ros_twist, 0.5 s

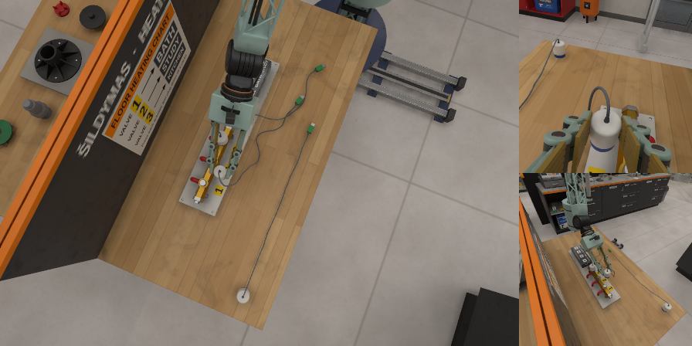R 1056 -219 154, 77 6 -64, 8 -100 1, 40. Camera 1163 -46 1119, -14 -6 -99, -38 93 0

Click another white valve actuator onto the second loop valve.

twist: {linear: {x: -0.054, y: -0.090, z: -0.007}, angular: {x: 0.00, y: 0.00, z: 0.00}}
gripper: {position: 0.029}
